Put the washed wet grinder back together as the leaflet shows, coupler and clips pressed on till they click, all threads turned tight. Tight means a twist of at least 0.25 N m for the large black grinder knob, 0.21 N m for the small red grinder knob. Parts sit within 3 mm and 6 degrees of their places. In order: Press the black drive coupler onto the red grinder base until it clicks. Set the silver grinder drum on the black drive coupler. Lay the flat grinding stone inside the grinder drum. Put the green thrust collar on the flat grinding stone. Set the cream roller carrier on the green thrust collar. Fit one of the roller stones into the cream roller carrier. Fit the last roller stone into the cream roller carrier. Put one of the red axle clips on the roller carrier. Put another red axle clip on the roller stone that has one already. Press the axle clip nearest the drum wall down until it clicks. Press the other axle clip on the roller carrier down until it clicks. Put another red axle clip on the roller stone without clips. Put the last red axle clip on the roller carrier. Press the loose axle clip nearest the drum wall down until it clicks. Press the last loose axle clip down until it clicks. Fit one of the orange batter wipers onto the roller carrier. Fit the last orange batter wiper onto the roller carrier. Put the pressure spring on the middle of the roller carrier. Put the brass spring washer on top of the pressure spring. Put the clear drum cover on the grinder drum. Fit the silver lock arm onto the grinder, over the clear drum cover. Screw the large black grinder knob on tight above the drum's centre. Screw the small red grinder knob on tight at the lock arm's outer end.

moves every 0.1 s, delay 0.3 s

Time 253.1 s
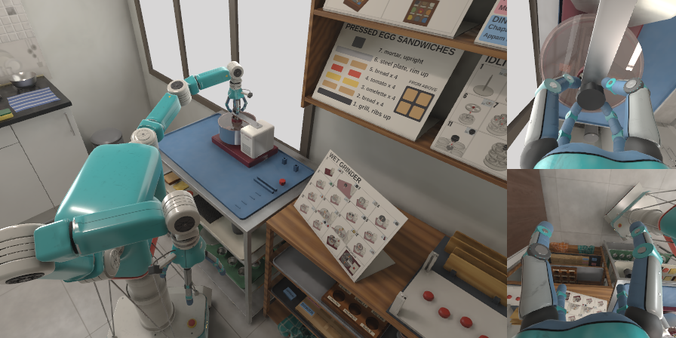C539 R464676364499600501494499600126t500427623i572500623m500572623r428500623e395623340 L476706628499600501532501405044t500528623i529500623m500471623r471500623e414665593

L499499500500441500500
L499499500500441499500e499497500
L499499500500441499500
L500498500500441499500
L500499500500441500500
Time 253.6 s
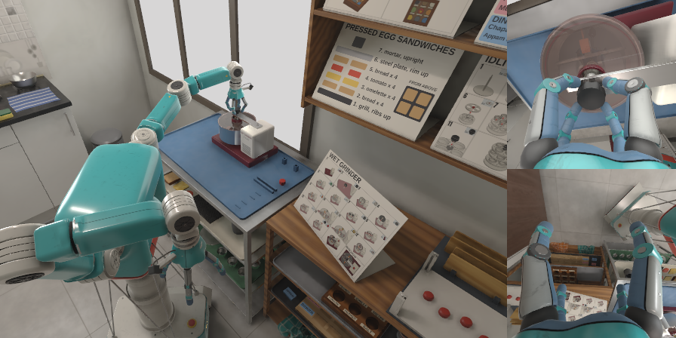C539 R464676364499600501494499600126t500427623i572500623m500572623r428500623e395623340 L476706628499600501599501485046t500530623i530500623m500470623r470500623e414665593

L499499500500441500500
L499499500500441499500
L499499500500441499500
L499499500499441499500
L499498500499441499500e499496499
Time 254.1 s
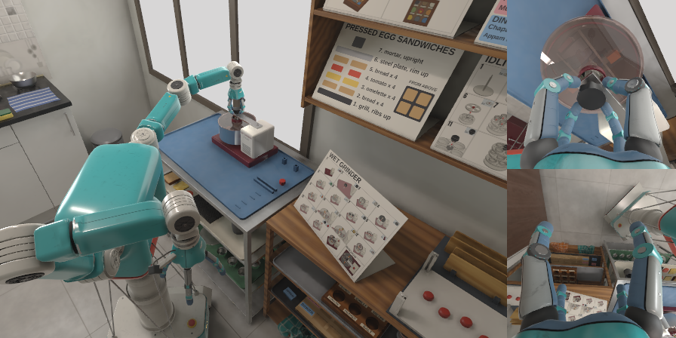C539 R464676364499600501494499600126t500427623i572500623m500572623r428500623e395623340 L476706628499600502550499587046t500530623i530500623m500470623r470500623e414665593

L499498500500442500500
L500498499500442500500
L500499500500441500500
L500499501500441499500
L499499500500441499500
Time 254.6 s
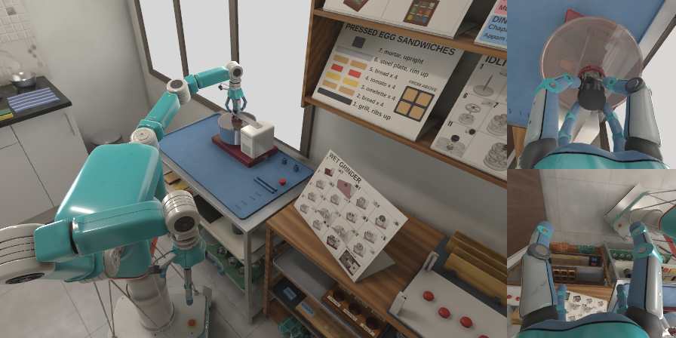C539 R464676364499600501494499600126t500427623i572500623m500572623r428500623e395623340 L476706628499600501446499584046t500530623i530500623m500470623r470500623e414664593

L499499500500441499500
L499498500499445499500
L500498500499466500500
L500499500500488500500
L500499500500498500500
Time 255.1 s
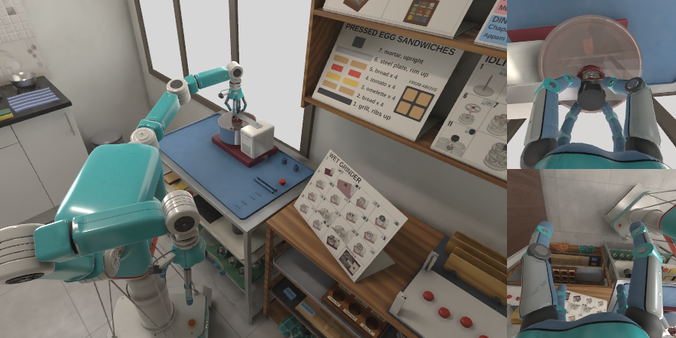C539 R464676364500600501494499600126t500427623i572500623m500572623r428500623e395623340 L476706628500600501400500493046t500530623i530500623m500470623r470500623e413664593

hold
hold
L499499499500502500500t500497500i496500500m500505499r503500500
L499499499500504500500m500506499r504500500
L499499500500506500500t500496500i495500500m500505500
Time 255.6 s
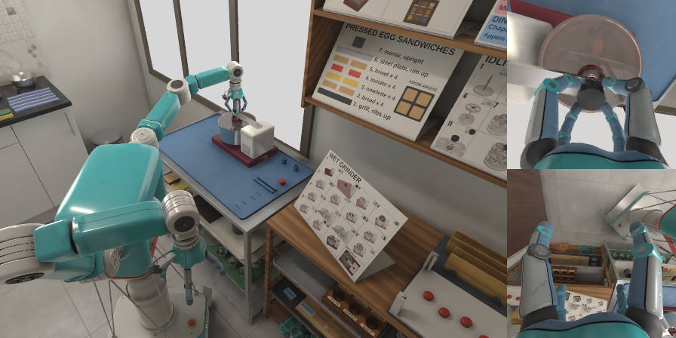C539 R464676364499600501494499600126t500427623i572500623m500572623r428500623e395623340 L476706628500600501402500482046t500530623i530500623m500470623r470500623e414664593

L499498500500510500500t500496500i495500500m500504500r504500500
L500498500500529500500i495500500m500499500r504500500
L499499500501548500500t500496500i495500500m500499500r504500500
L499499500501557500500t500499501i500500499r499500500
L499499500500559501500t500495498i491500496m500510497r509500497e500498499
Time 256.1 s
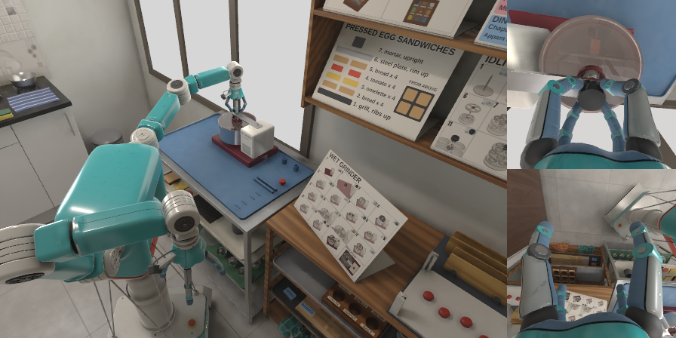C539 R464676364499600501494499600126t500427623i572500623m500572623r428500623e395623340 L476706628500600501400500506036t500525623i524500623m500475623r475500623e414664593

L500500500500560501500t500489495i482500492m500520492r519500492
L500499500500560500500t500484492i475500488m500526488r526500487
L500499500500560500500i476500488m500523489
L500499500500560500500i477500488r524500488
L500498499501560500500
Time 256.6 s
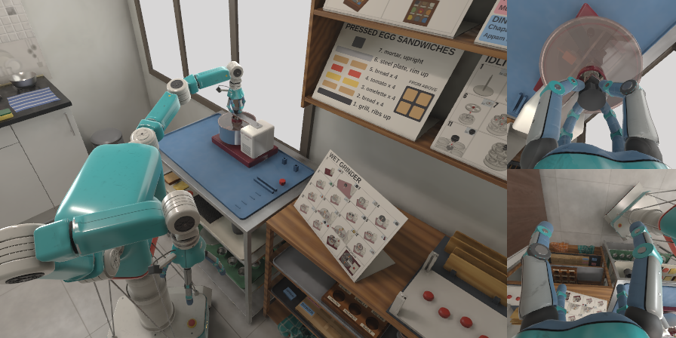C539 R464676364499600501494499600126t500427623i572500623m500572623r428500623e395623340 L476706628499600501448499586033t500523622i522500622m500476623r476500623e414664593

L500498499501560500500
L500498499500559501500
L500499499500559501500
L500499499500560500500
L499498499500560500500e499498500
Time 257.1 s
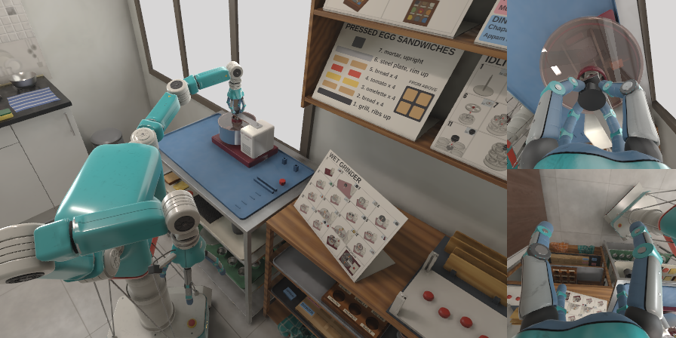C539 R464676364499600501494499600126t500427623i572500623m500572623r428500623e395623340 L476706629500600501553499584032t500523622i522500622m500477623r476500623e413665593

L499498498500560500500
L499498498501560501500
L499498499501560501500
L499499499500560501500
L498499499500560500500
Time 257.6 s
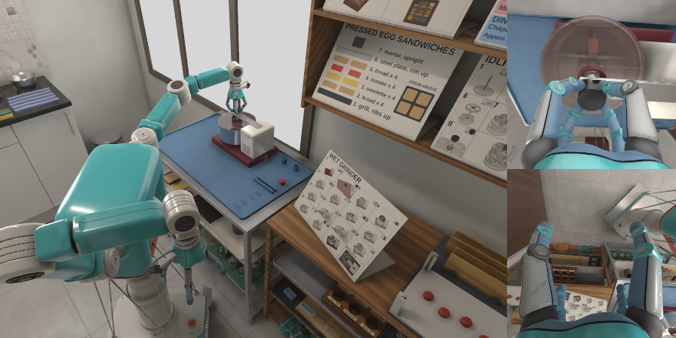C539 R464676364499600501494499600126t500427623i572500623m500572623r428500623e395623340 L476706629500600501598501480032t500523622i522500622m500477623r476500622e414665593

L498498499500560500500
L498498499500560501500
L498499499500559501500
L498499500500559501500e500498499
L498498500500560500500
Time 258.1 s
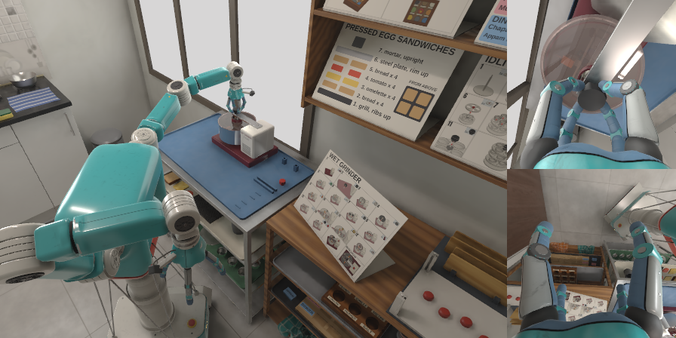C539 R464676364499600501494499600126t500427623i572500623m500572623r428500623e395623340 L476706628500600501536501407032t500522622i522500622m500477623r476500622e414666593

L498498500500560500500
L498499500501556500500i477501488r524501488
L498499500501535501500i477501488r523501488
Li477501489r524501488
L499498501500502500500i477501489r524501488
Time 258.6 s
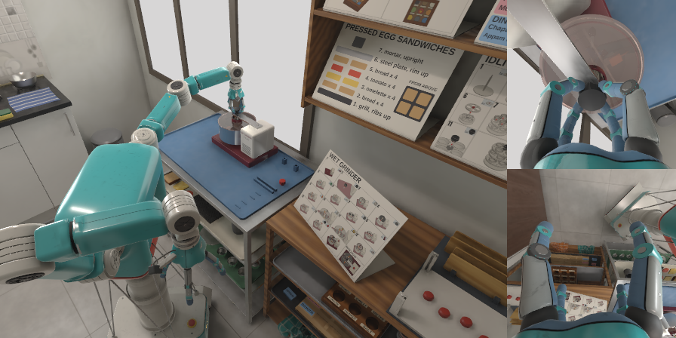C539 R464676364499600501494499600126t500427623i572500623m500572623r428500623e395623340 L476706628500600501426501432032t500522622i522500622m500477623r476500622e413666593

Li477501489r524501488
Li477501488r523501488
Lt500489495i482501492m500518492r518501492
L499499500500499500500t500496499i494500498m500506498r507500498
L499499500500497500500t500501500i501500500m500499500r499500500
L499499500500491500500t500502500i502500500m500498500r498500500
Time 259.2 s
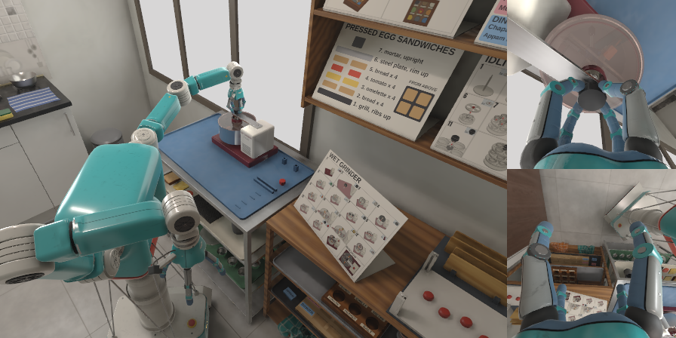C539 R464676364499600501494499600126t500427623i572500623m500572623r428500623e395623340 L476706628500600501419500441032t500522622i522500623m500477623r476500622e414666593

L499499500500482500500t500503500i503500500m500497500r497500500
L499499500500465500500t500504500i503500500m500497500r496500500
L499498500500450499500t500503500i503500500m500497500r497500500
L500498500500443499500t500502500i504500500r498500500
L500499500500441499500t500502500m500498500
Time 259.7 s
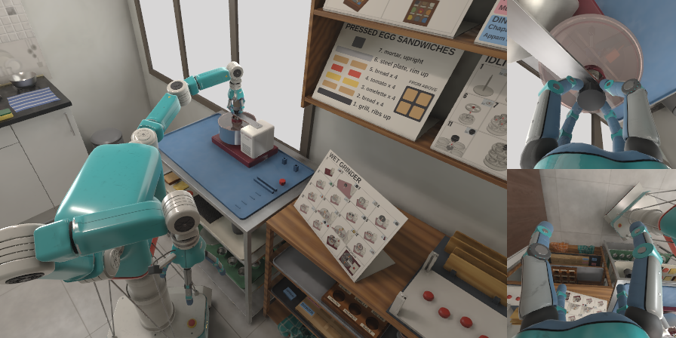C539 R464676364499600501494499600126t500427623i572500623m500572623r428500623e395623340 L476706628499600501433501426039t500525622i525500623m500473623r474500623e414666593

L500499500499441500500r499500500
L499499500499441499500
L499499500500441499500i501500500r499500500e499496500
L499499500500441500500t500501500
L499498500500441500500t500501501
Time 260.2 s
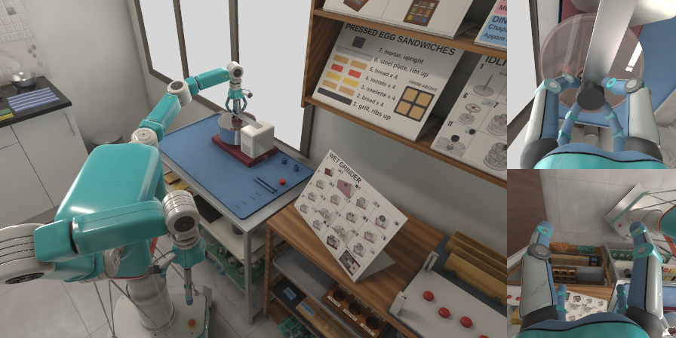C539 R464676364499600501494499600126t500427623i572500623m500572623r428500623e395623340 L476706628499600501532501405045t500529623i529500623m500470623r471500623e414666593

L500499500500441500500
L499499500500441499500
L499499500500441499500
L499498500500441499500
L500498500500441500500
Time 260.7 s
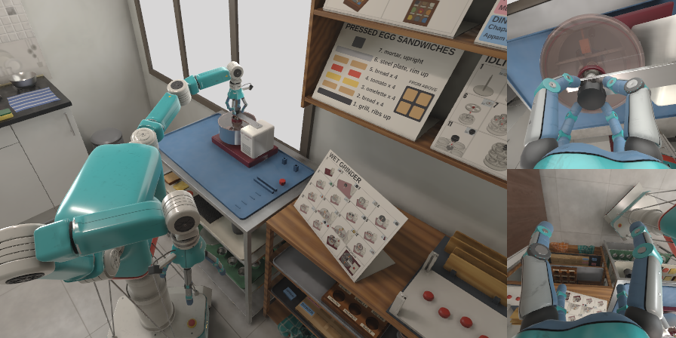C539 R464676364499600501494499600126t500427623i572500623m500572623r428500623e395623340 L476706628500600501600500496047t500530623i530500623m500470623r470500623e414665593

L500499500500441500500
L500499500500441499500
L499499500500442499500e500496500
L499498500499441499500
L499498500499441499500
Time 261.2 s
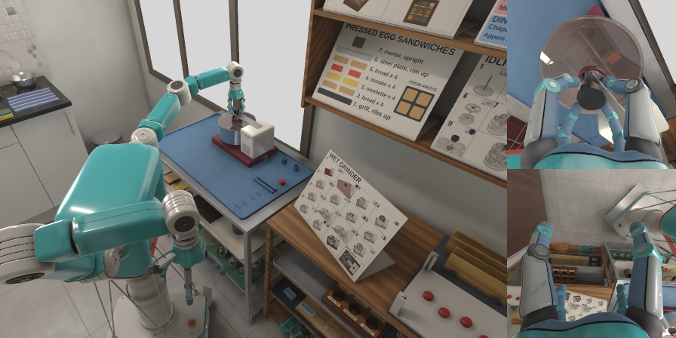C539 R464676364499600501494499600126t500427623i572500623m500572623r428500623e395623340 L476706628500600502549499587047t500530623i530500623m500470623r470500623e414665593

L499499500500441500500
L499499500500441500500
L500499499500441500500
L500499500500441499500
L500499500500441499500
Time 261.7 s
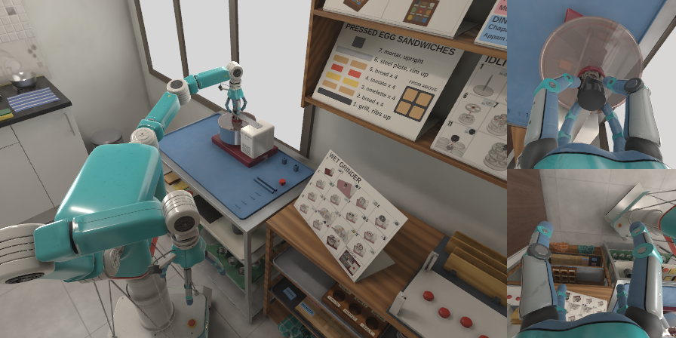C539 R464676364499600501494499600126t500427623i572500623m500572623r428500623e395623340 L476706628499600501446499584047t500530623i530500623m500470623r470500623e414664593

L499498500499441499500
L499498500499446499500
L499499500500466500500
L499499500500487500500
hold
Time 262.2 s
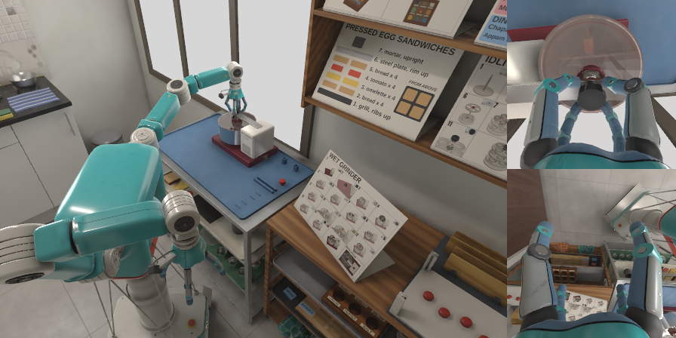C539 R464676364499600501494499600126t500427623i572500623m500572623r428500623e395623340 L476706628500600501400500493047t500530623i530500623m500470623r470500623e414664593

hold
L500499500500502500500t500495500i496500500m500504500r504500500
L500499500500504500500t500494500i495500500m500505500r505500500
L499499500500506500500t500494500m500505500
L499499500500511500500t500494500i495500500m500505500r505500500
